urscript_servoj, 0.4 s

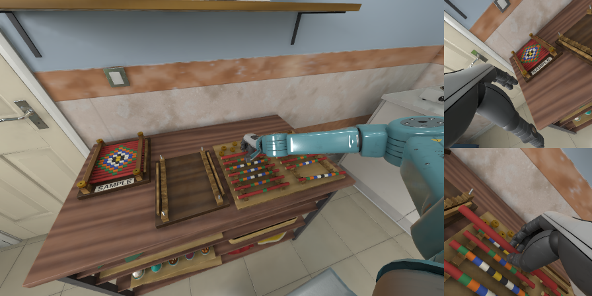R joints 89 62 -106 108 21 -48 84, 575 -318 908, 26 -2 -96, 96 -7 26, 8, tips 15 36 124, 24 59 125, 6 59 124. L joints 127 93 -94 142 82 -83 50, 367 336 1105, 0 0 -100, -100 0 0, 96, tips 15 12 123, 21 -106 124, 4 -106 125. Torso joints 305. Base. Head -22 41. Camera 148 -31 1369, 70 -28 -65, -37 -93 0
servoj([1.5517, 1.0852, -1.8433, 1.8764, 0.3739, -0.8397, 1.4736]) # right
rq_move(234) # right
set_thumb([0.015, 0.036, 0.124]) # right
set_index([0.024, 0.059, 0.125]) # right
set_middle([0.006, 0.059, 0.124]) # right
servoj([2.2202, 1.6163, -1.6374, 2.4740, 1.4238, -1.4496, 0.8660]) # left
rq_move(0) # left
set_thumb([0.015, 0.012, 0.123]) # left
set_index([0.021, -0.106, 0.124]) # left
set_middle([0.004, -0.106, 0.125]) # left
set_torso([0.305])
set_base([0.000, 0.000, 0.0000])
set_head([-0.3786, 0.7126])

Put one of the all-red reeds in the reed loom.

servoj([1.4871, 0.7934, -1.7921, 1.7499, 0.2356, -0.9878, 1.6247]) # right
rq_move(255) # right
set_thumb([0.017, 0.057, 0.115]) # right
set_index([0.022, 0.047, 0.121]) # right
set_middle([0.006, 0.048, 0.120]) # right
servoj([2.2182, 1.6176, -1.6399, 2.4748, 1.4210, -1.4466, 0.8662]) # left
set_torso([0.306])
set_head([-0.3769, 0.7124])
